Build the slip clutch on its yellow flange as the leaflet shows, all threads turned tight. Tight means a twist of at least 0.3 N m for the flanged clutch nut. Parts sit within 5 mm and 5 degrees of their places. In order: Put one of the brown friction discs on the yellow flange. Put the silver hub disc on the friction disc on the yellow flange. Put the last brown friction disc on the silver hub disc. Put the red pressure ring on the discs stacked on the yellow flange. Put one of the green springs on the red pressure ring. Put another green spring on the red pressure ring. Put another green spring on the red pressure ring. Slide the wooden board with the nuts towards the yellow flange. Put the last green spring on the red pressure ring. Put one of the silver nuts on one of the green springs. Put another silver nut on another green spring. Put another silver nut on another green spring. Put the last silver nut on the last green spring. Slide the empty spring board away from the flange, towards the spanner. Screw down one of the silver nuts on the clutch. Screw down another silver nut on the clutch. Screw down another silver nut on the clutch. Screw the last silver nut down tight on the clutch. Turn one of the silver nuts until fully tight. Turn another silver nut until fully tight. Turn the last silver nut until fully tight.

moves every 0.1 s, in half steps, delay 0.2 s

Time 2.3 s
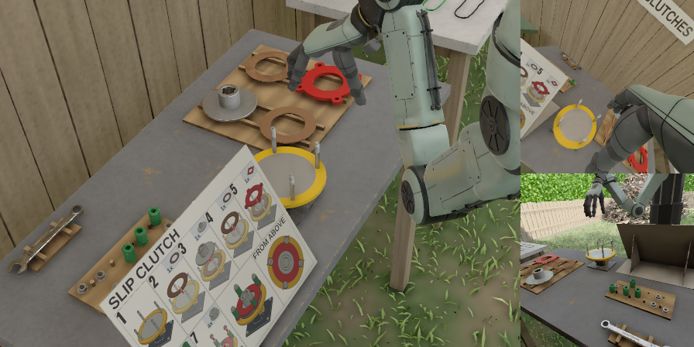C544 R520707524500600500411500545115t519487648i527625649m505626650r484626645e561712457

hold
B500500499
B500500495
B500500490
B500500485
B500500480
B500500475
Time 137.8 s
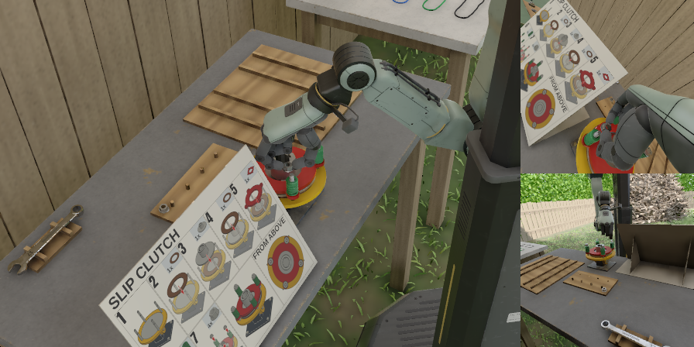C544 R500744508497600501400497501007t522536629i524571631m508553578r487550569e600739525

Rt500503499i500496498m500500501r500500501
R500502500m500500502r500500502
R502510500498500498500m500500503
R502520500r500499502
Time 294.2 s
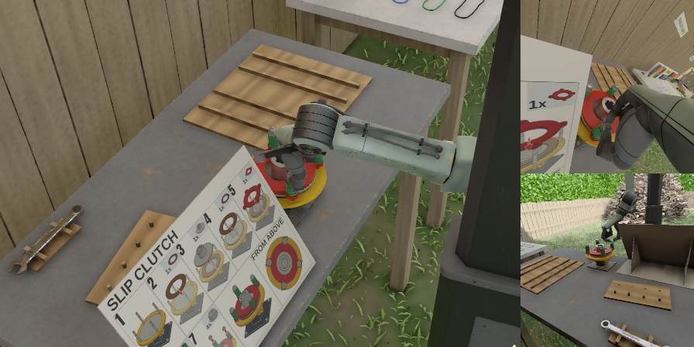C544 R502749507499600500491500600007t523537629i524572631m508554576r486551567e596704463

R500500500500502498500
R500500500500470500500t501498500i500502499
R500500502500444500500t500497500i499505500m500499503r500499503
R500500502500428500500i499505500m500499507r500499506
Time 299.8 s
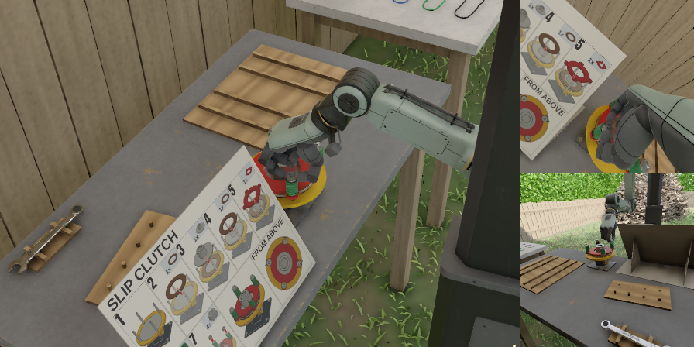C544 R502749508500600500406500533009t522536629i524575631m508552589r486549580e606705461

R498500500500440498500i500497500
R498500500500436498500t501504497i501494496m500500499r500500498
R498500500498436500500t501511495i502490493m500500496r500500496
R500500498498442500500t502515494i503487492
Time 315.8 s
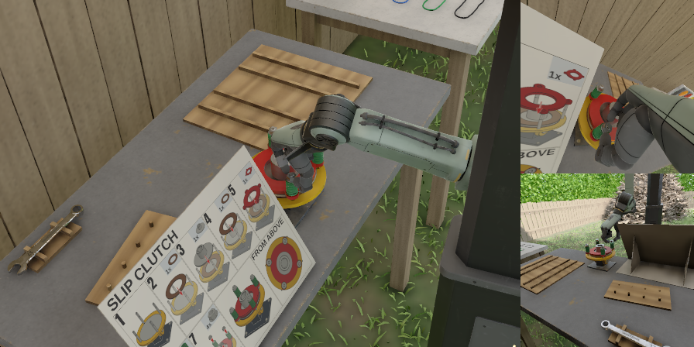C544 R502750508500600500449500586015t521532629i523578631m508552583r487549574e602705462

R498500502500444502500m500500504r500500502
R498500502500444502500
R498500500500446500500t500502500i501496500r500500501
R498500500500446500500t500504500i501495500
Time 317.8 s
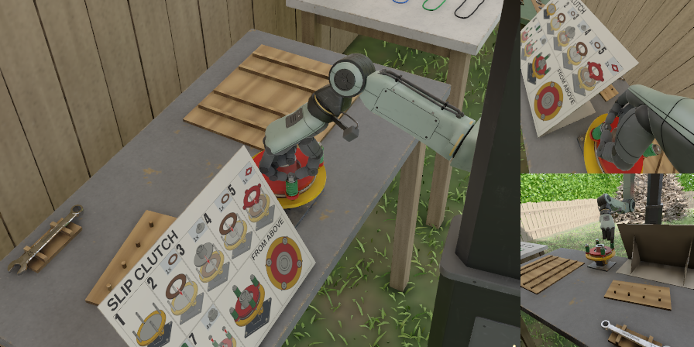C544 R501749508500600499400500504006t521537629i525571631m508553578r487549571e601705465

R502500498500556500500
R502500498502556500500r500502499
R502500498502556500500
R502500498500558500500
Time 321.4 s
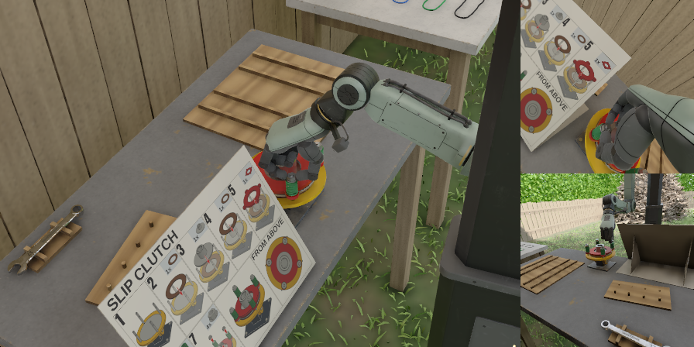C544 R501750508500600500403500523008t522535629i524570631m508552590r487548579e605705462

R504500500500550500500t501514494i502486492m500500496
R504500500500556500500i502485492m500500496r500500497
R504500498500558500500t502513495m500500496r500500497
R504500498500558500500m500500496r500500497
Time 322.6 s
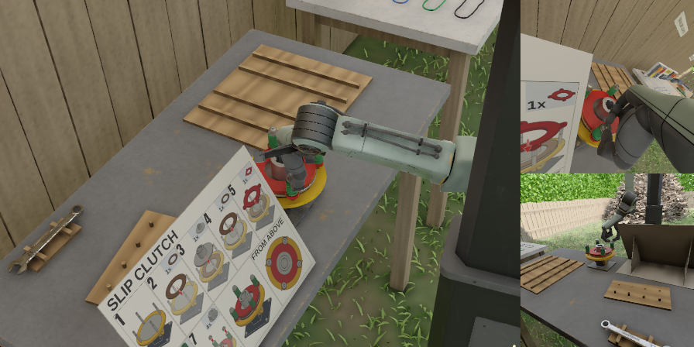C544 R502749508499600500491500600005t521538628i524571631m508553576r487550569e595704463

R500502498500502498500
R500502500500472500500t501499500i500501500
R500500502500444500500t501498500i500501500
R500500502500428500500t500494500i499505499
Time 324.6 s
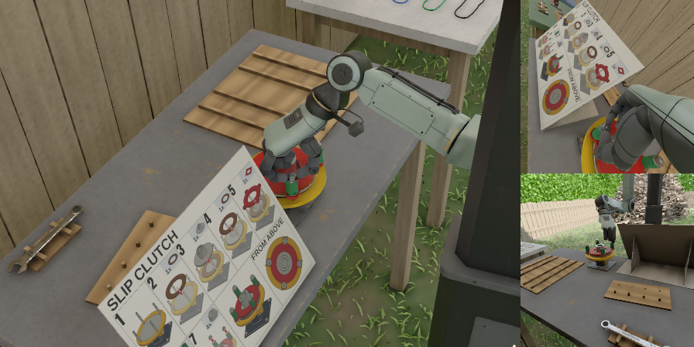C544 R500750508499600500403500477008t522534629i524570632m507552589r487548580e599705467

R502500498500480500500t501514494m500500496
R502500500500510498500t501516493i503485491m500500496r500500496
R502500500500540498500m500500496
R502502500500562500500m500500496r500500497
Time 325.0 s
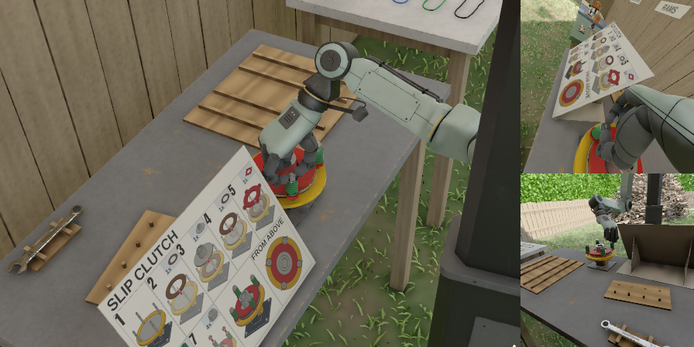C544 R500750508500600500411500454006t523536629i525571631m508552584r487548576e592703473

R504502500500568500500m500500496r500501497
R504500500500566500500
R502502498500562500500t503515493m500500497r500501497
R502502498502558502500
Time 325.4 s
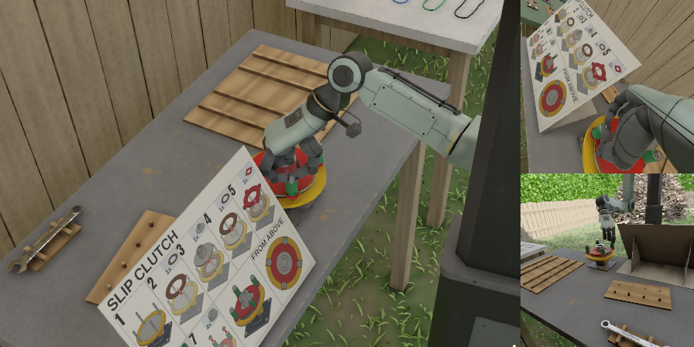C544 R501750508500600499400500496006t521537629i527571632m508552579r487549572e599705467

R502500498502558502500m500501498r500501498
R502500498500558500500
R502502496500556500500m500502499r500502498
R502500496502556500500
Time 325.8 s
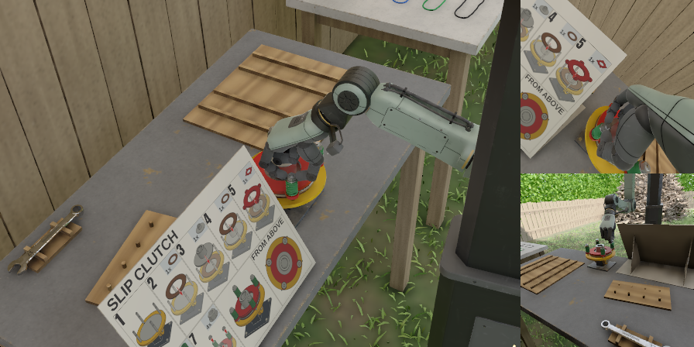C544 R501750508500600500408500540006t522537629i527571632m508553577r487550569e606705462

R502500496502558500500
R500502496500560500500
R500502496500560502500
R500502496502560500500
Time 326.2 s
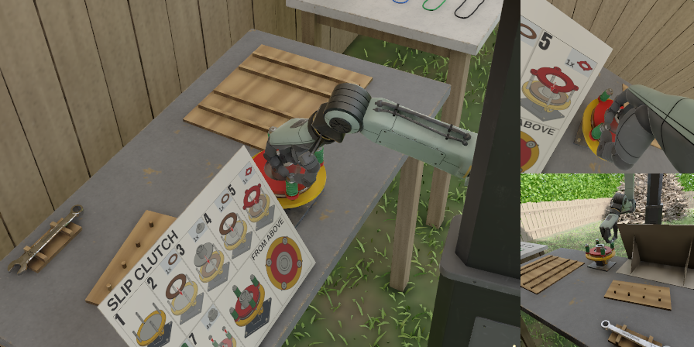C544 R502750508500600500433500575007t522537629i527571631m508554576r487552567e606705461

R500502496500566500500t504516492
R500502496500572500500
R497500494502568498500t502509496i499491495
R498500496502558498500t500501500i500499500
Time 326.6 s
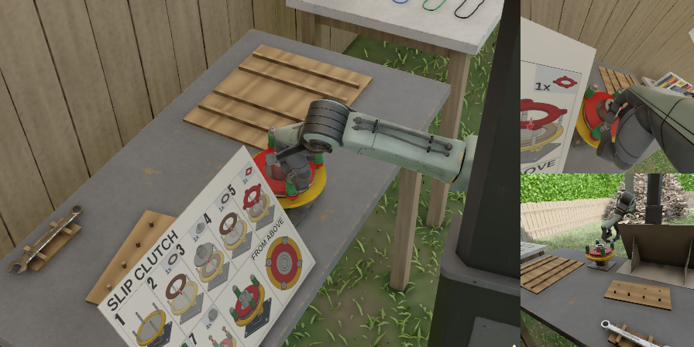C544 R503750508499600499476500597007t522537629i527571631m508554576r487552567e599705462

R496500496500542500500t499499500i501500500
R498500498i501501500
R498500500500504500500t500498500
R500498500t500498500i500502500
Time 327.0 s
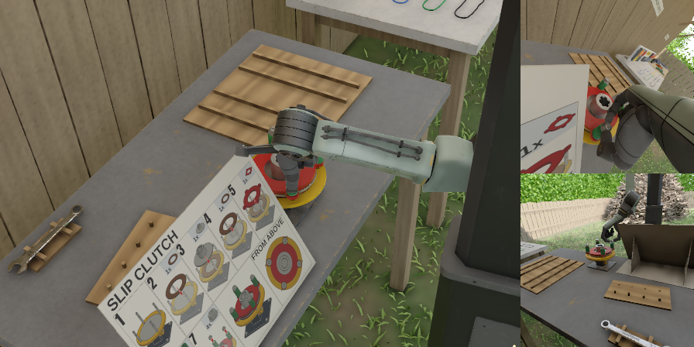C544 R502750507500600500513500599008t521536629i527572632m508554576r487552567e588703463

Rt500495500i500505500
Rt500497500i499506500m500499503r500499503
Rt501500500i498504499m500499507r500498507
R500500500500492500500t501502500i498502499r500497508
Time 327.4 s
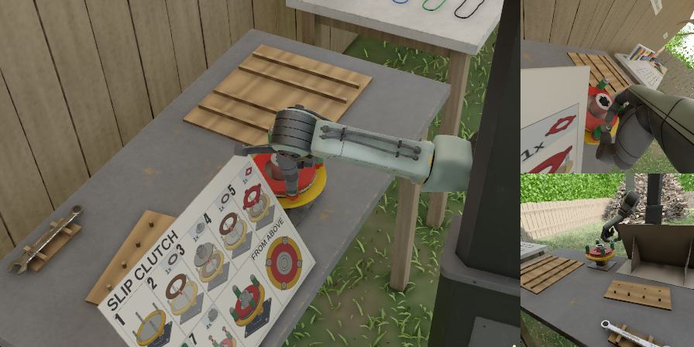C544 R502750507500600500514500599013t521533629i527575632m508554576r487552567e587703464

R500500500500480500500i498500499m500500507r500498508
R500500502500458500500t500501500m500500506r500499506
R500500502500436500500m500499506
R500500502500426502500
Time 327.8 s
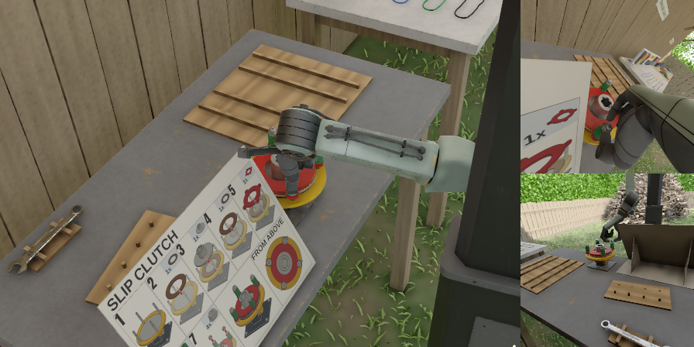C544 R502750507500600500502500600013t522534629i524578631m508553584r487548577e589703463

R500500502500432502500
R498500502500438502500
R496500502500440502500
R498500500500442502500t500503500i500496500
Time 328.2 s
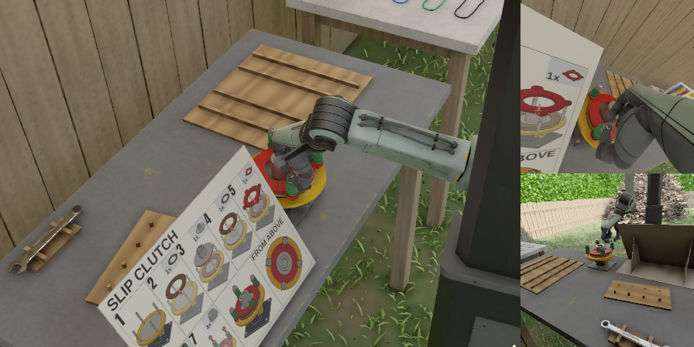C544 R502750508500600500452501588012t522534629i524578631m508552589r487548579e601705462

R500500500500444502500t500505500i500495500
R500498502500446502500i500495500
R498498502500446502500t500499500i501495500
R496500500500448500500i501495500
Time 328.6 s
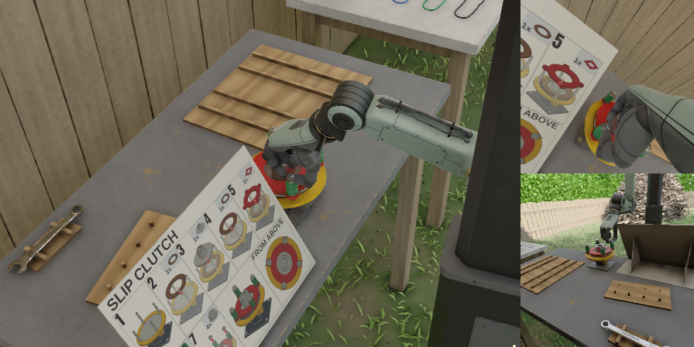C544 R502750508500600500419500558008t522537629i524574631m508552589r487548579e607705461

R496500500500452500500t500498499i501495500
R498500500498472500500t500503498i500497498
R502502500498500500500t501509496i501493495m500500497r500501497
R504500500500526500500t501515494i502489493m500500496r500500496
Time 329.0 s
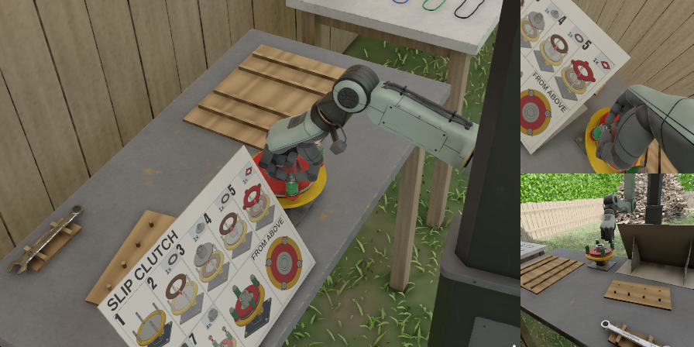C544 R501750508500600500403500525007t522535629i524570631m508552589r487548579e605705462

R504500500500546500500i503487492
R502500500500554500500t502514495i503487494m500500496r500500497
R502500498500556500500m500500496r500500497
R502500498500556500500t502514494m500500496r500500497
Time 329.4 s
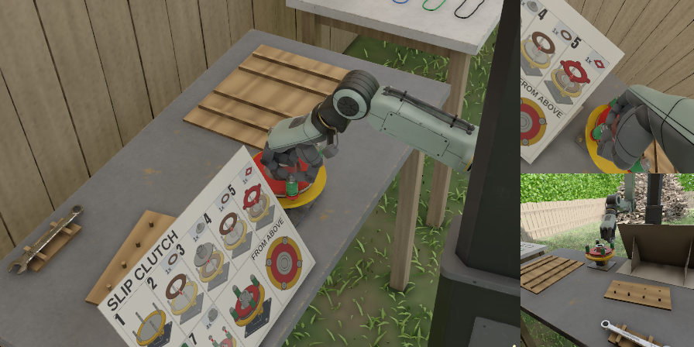C544 R501750508500600500412500547003t522538628i525569630m508552585r487548576e607705461

R502502498500558500500i500487493m500500496r500501497
R500502496502558498500m500500496r500501497
R500502496500558498500
R502502498500564498500m500501497r500501497
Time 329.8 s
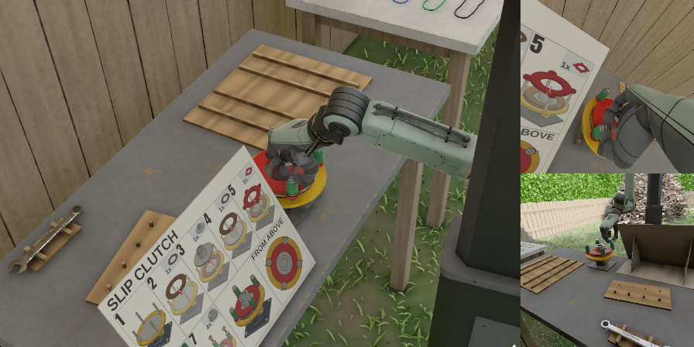C544 R502749508499600500439500579003t522539628i526569631m508552580r487549572e606705461

R502502498500570498500
R502502498500570498500t502511495i502490494
R502502498500560498500t501504498i501496498m500499501r500500501
R500502498500546498500t500499500i500501500r500499502
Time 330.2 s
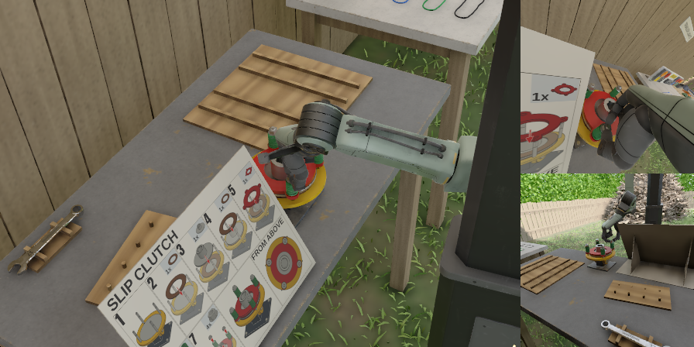C544 R502749508499600500485500599004t521539629i524569631m508553577r487550569e597705463

R500502498500518498500
R500502500500488500500t500499500
R500502500500456500500t500499500i500501500
R500502502500434500500t500496500i499503500
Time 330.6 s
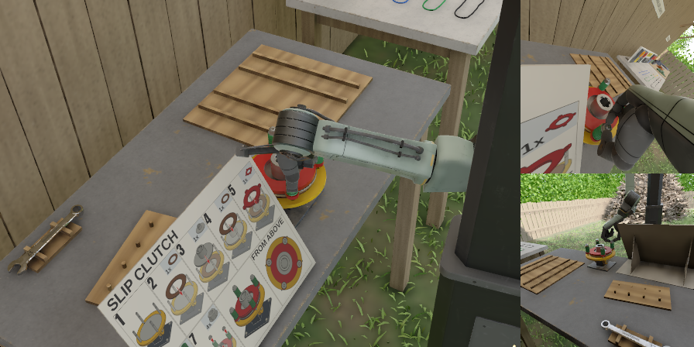C544 R502750507500600500508500600005t521538629i524571631m508552578r487550570e588703463

R500502502500428500500t501493500i499508500m500500504r500500503
R498500502500432500500i499509500m500500507r500499506
R498500502500436502500t501498500i500505500m500500507r500499507
R498500500500438502500t500502500i500501500m500500507r500499506
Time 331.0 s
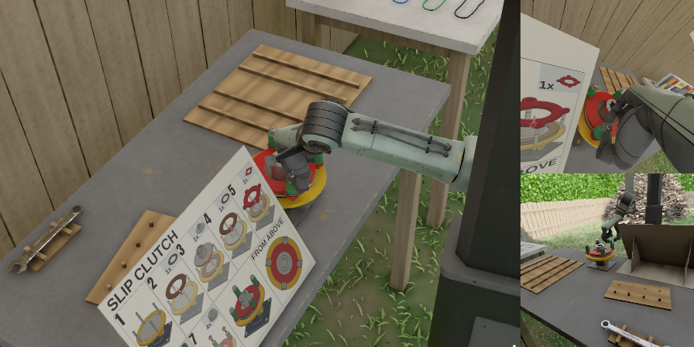C544 R502750508500600500462500593013t522532628i523576631m508552580r487549572e599705462

R498498500500440502500t500504500i500498500m500500505
R498498502500444502500r500500502
R498498502500446502500
R498500500500444500500i500498500m500500501
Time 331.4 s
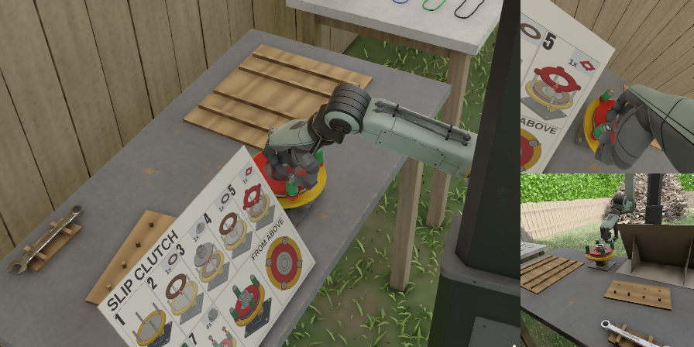C544 R502750508500600500425500566013t522533629i523579631m508552588r487548579e606705461

R498500500500444500500t500503500i501495500
R498500500500446502500t500503500
R498500500500446502500t500504500i501495500
R498500500500442500500t500499500i500495500
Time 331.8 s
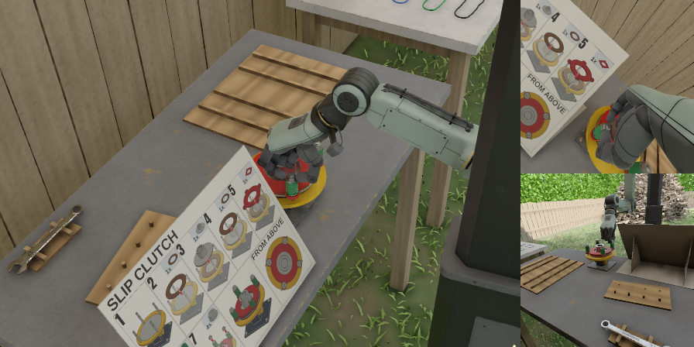C544 R501750508500600500404500529009t522536629i524575631m508552589r487548579e606705461

R496500500500438498500i500495500
R496500500498434498500t500502499i500498499
R498500500498438498500t501509497i502494496m500500497r500500497
R500500500500446500500t501515494i502490493m500499496r500500496
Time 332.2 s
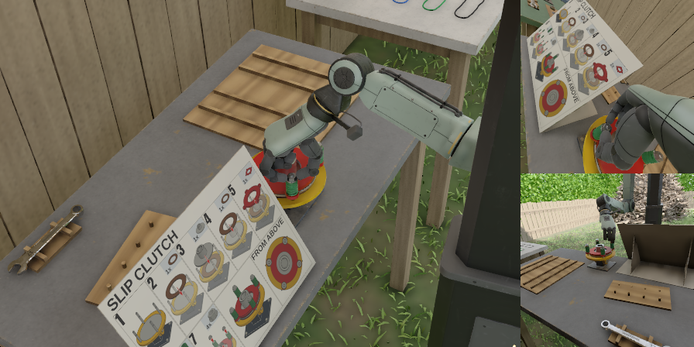C544 R501750507500600500401500483008t522535629i524571631m508552589r487548579e600705466

R500500498500466500500t501515493i502488493
R500500500498496498500t501516492i502486492m500500496r500500497
R500500500498526498500m500500496r500500497
R502500502500552500500t501513494i502489494m500500496r500500497
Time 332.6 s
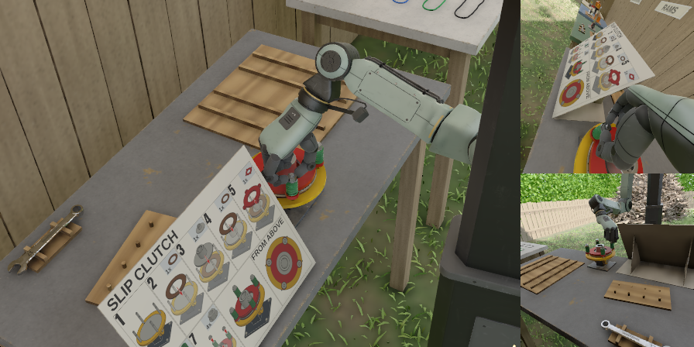C544 R500750507499600500412500453006t523536629i524571631m508551586r487548576e592703473

R502500502502566500500t501511496i502491496m500500496r500501497
R502500500502566500500t501512495i502490495m500500496r500501497
R502500500500562500500t501513494i502488494m500500496r500501497
R502502500500558500500t502515493i503487493m500501497r500501497
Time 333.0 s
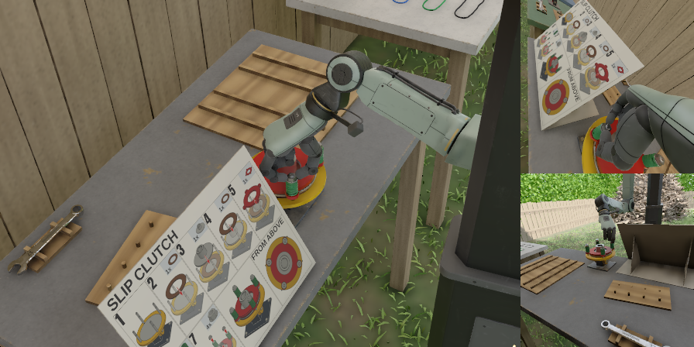C544 R501750508500600500400500491006t522536629i524571631m508552580r487549572e598705467

R502500500500556500500t502516492i503486492
R502500500500556500500m500502499r500501498
R502502498500556500500m500502499r500502499
R502502498502556500500
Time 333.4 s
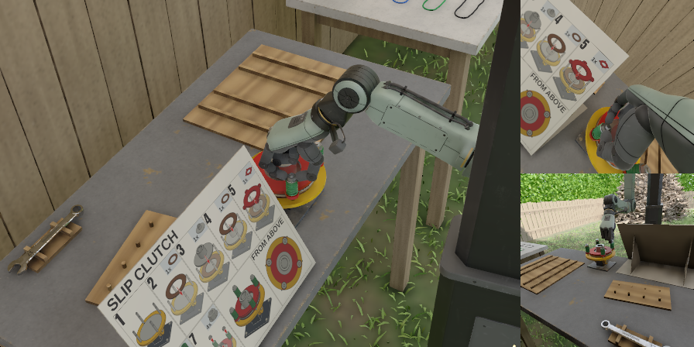C544 R501750508500600499406500535006t522536630i526571631m508552577r487550569e605705462

R502502498502556500500
R502502498500556500500
R502502498500558498500
R502502498500558498500
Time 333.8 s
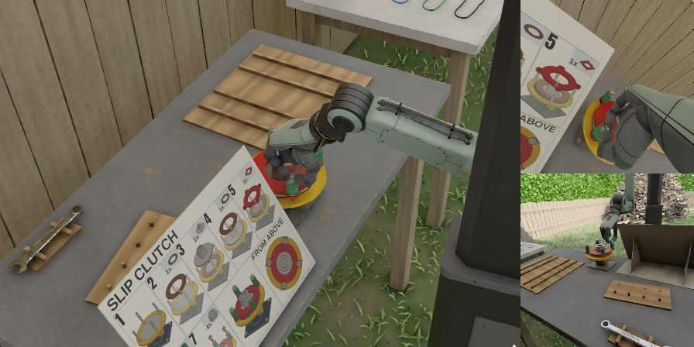C544 R502750508499600500430499571007t521537629i525571631m508554576r487552568e607705461

R502502498500562498500
R502502496500570498500
R500502496500572498500t502513494i501488494
R500502496500562498500t501505498i501495498
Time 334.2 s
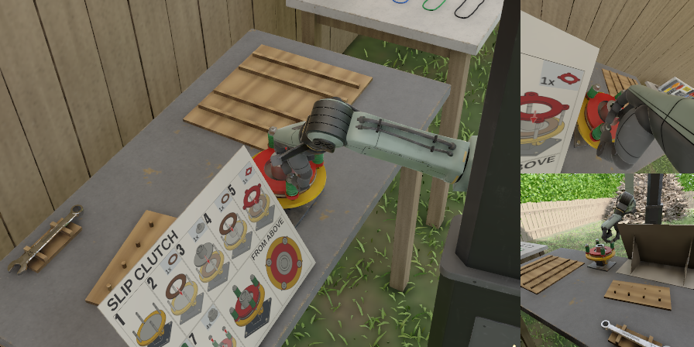C544 R502750508499600500470500595007t522537629i525571631m508554576r487552568e601705462

R500500496500550498500t500499500i501500500
R500500498500530498500i501501500
Rt500498500
Ri499502500
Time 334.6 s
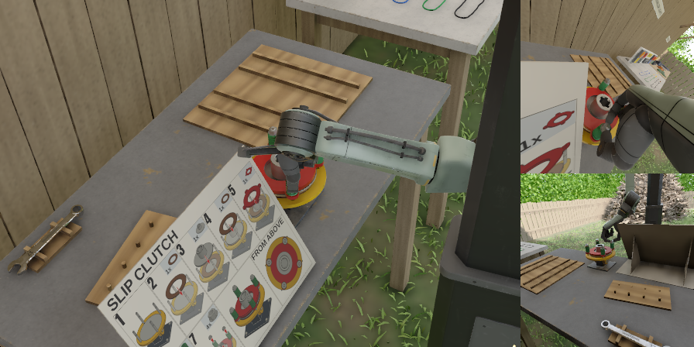C544 R502750507499600501512499599007t521536629i525571631m508554576r487552568e589703463

R502500500498500498500t500497500i499504500
Rt500496500i499505500m500500501r500500501
Rt500499500i499505500m500499506r500498505
R498502500502488500500t501501500m500498509r500497508
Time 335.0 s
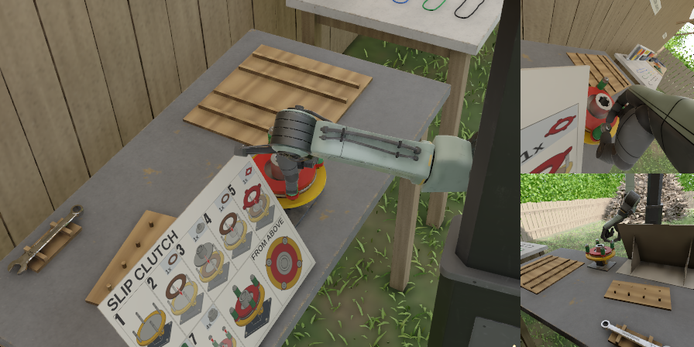C544 R503750507500600500514500599012t521534629i524574631m508554576r487552568e587703464

R498502500508454501500t501501499i499502499m500498509r500497508
R498500500510424501500m500500507r500499506
R502500500508422501500m500500505r500500504
R502500502504430502500r500500503
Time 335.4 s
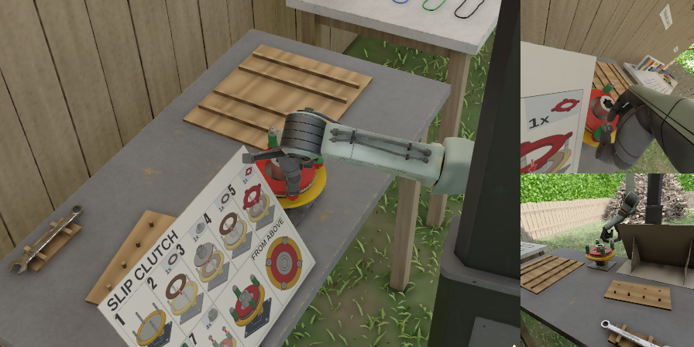C544 R502750507500600503491497599013t522534629i523578631m508552585r487549576e592704463

R500500502500436502500
R496500500500440502500
R498500500500446502500
R500500502500450502500
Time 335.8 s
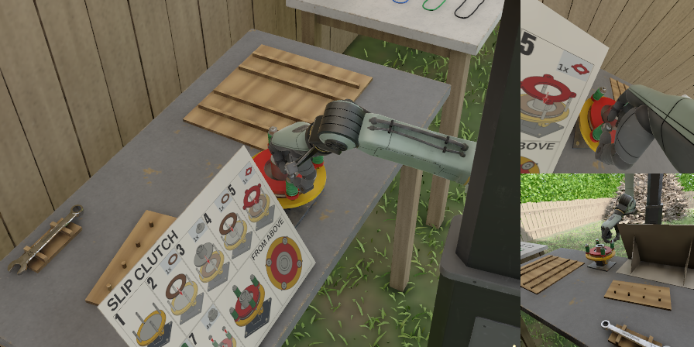C544 R502750508497600505442495581013t522533628i523579630m508552589r487549580e606705461

R500500502500448502500
R500498500498448502500
R500500500498450500500
R498500500500450500500
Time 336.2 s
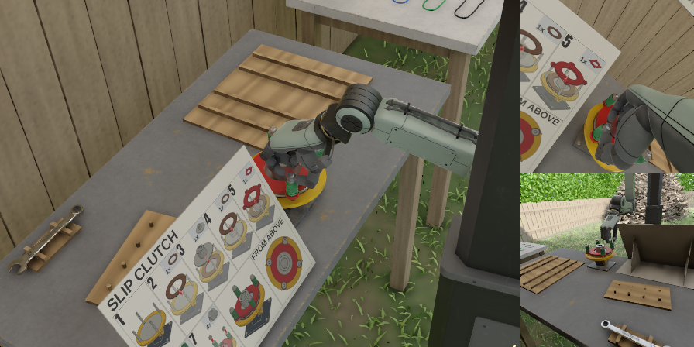C544 R501750508495600503414494551013t522533628i523579630m508552589r487549580e610705459

R498500500500448500500
R498500500500446500500
R498500500500444500500
R498500500500442500500
